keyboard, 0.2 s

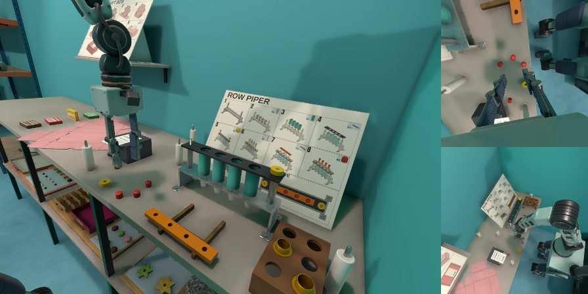R -236 248 482, 1 100 1, -49 1 -87, 45. Base. Camera 1165, 3 39 92, 100 -8 0

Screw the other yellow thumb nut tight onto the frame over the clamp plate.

> a40 f18 w10 e2
